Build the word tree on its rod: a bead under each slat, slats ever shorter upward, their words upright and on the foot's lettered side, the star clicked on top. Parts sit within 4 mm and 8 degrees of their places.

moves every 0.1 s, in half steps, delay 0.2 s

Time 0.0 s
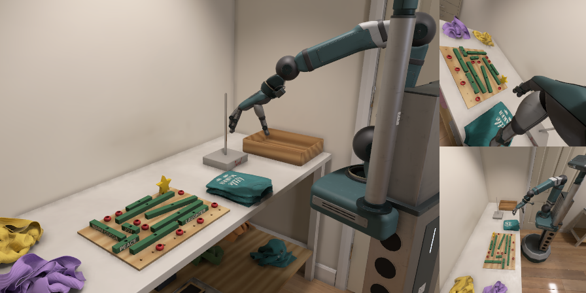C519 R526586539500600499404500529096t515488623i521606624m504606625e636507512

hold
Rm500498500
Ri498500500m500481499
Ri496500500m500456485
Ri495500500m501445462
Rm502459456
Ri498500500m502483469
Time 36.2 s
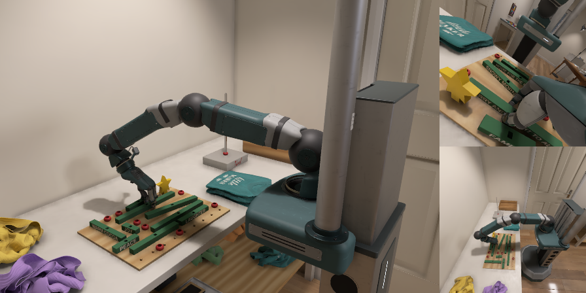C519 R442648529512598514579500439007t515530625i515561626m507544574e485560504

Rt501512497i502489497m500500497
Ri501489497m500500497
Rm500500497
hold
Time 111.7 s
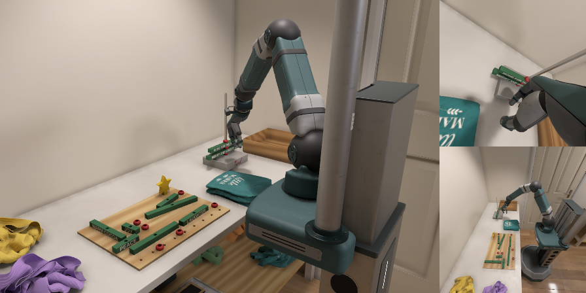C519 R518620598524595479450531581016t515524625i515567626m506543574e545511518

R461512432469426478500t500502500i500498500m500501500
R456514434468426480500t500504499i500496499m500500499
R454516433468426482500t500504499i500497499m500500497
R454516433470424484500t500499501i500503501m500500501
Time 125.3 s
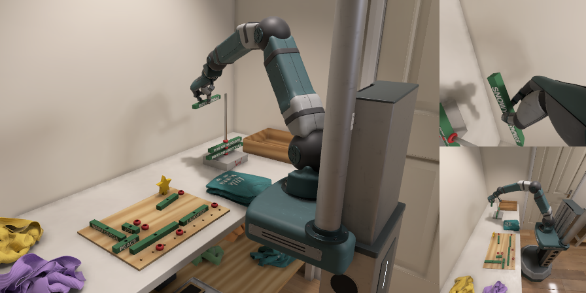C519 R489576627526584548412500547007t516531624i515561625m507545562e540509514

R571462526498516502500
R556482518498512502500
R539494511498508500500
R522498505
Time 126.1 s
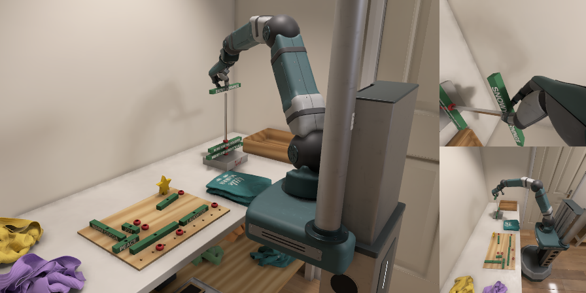C519 R505567633530585543418500558007t516531624i515561625m507545562e545508514

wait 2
R500506500496502499500t499511497
R500510500494502499500
R500512500
R500512500
R500512500
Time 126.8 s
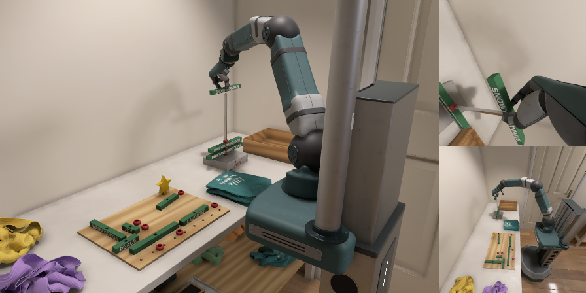C519 R505568633531586541419502558007t515532624i515561625m507545562e545509515

R500512500
R500510500
R500510500
R500514500
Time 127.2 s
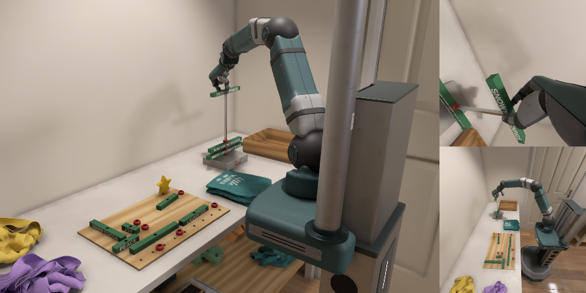C519 R505571633531586540419502558007t514532624i515561625m507545562e544509515

R500518500
R502522502
R502518500
R502516500t502511497
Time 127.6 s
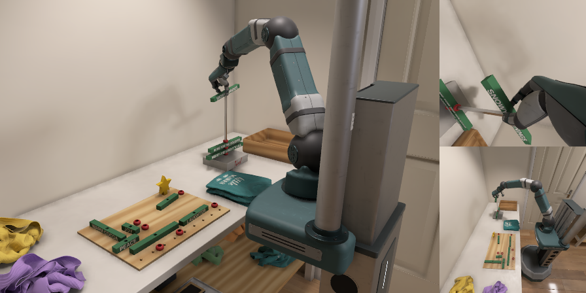C519 R505573633531586541419502558007t514532624i515561625m507545562e544509516

hold
hold
hold
hold
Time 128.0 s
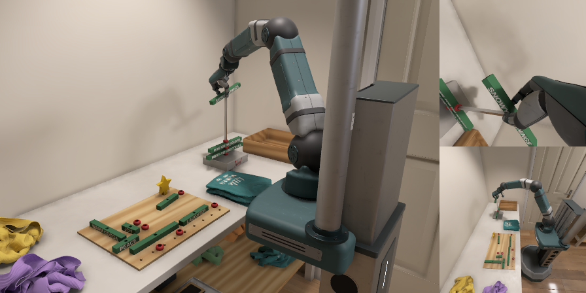C519 R505575633531586541419502558006t514532624i515562625m507545562e544509516

R502502500
R500498500
R500492500
R500484500
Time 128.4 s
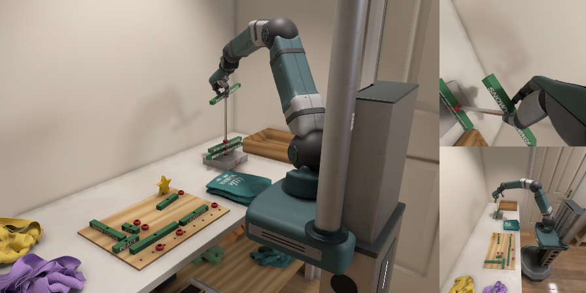C519 R505575633531586541419502558007t514532624i515562625m507545562e544509516

R500476500
R500474500
R500480500
R500486500
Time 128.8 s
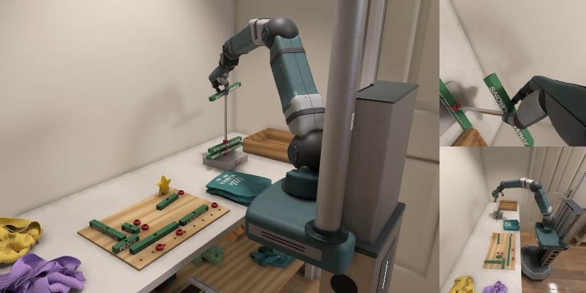C519 R505571633531586540419502558007t515532624i515562625m507545562e544509515

hold
hold
R500500500
hold
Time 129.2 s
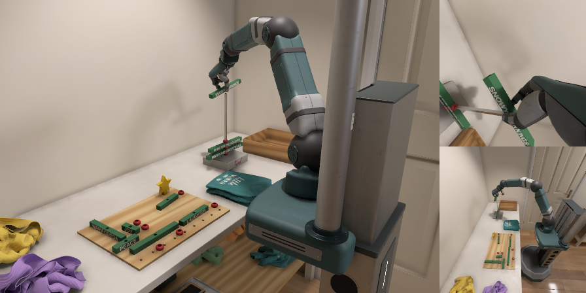C519 R505569633531586540419502558007t515532624i515562625m507545562e545509515

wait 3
R505494505500502500500t503511497
R511490511
R517488520502504500500
R524488529
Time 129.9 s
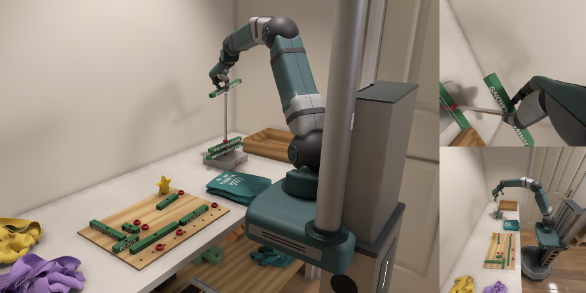C519 R506568634531586540419502559007t516532624i515562625m507545562e545509516

R528490534502504498500
R528494536504504499500
R526500532504504501500
R521504523
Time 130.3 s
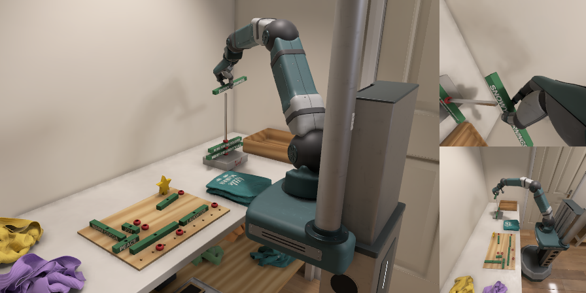C519 R511566640533585541421501561007t516532624i515562625m507545562e545512520

R513510512502502500500
R505514505t500511497
R504518503
R503520504
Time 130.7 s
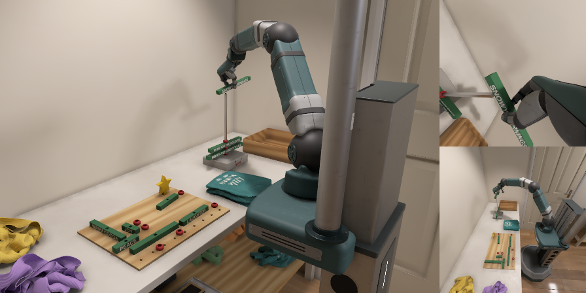C519 R514568644533585541422500563007t516532624i515562625m507545562e546513522

R504522503
R502522502
R500514500500500500500
R500504498
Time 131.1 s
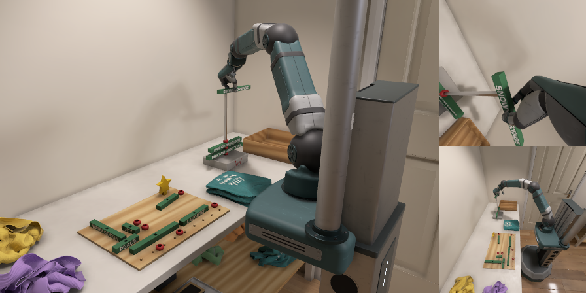C519 R515572644534585541422500563007t516532624i515561625m507545562e546514522

R495490493
R490482487500498500500
R479480477500496500500
R472482466500494500500
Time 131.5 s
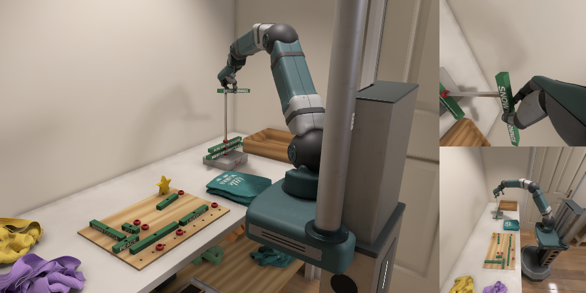C519 R514571643533585541422500562007t515531624i515561625m507545562e546513521

R467484461500492500500
R469490462500492500500
R474496470498494500500
R481500479498496500500
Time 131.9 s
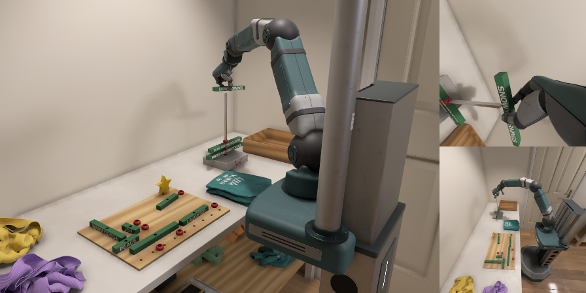C519 R508568636531585543419500558007t515531624i515561625m507545562e545509516

hold
R497500496
hold
hold
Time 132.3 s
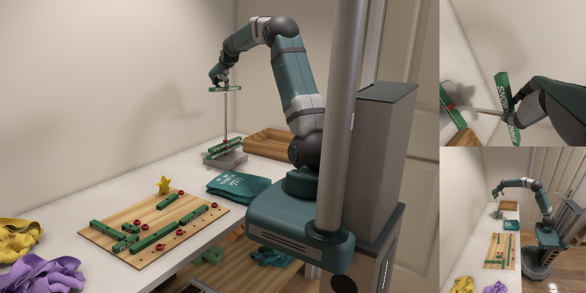C519 R505568633531585543418501557007t515531624i515561625m507545562e545508514

hold
hold
R500504500500498498500
R500510500
R500512500500498498500
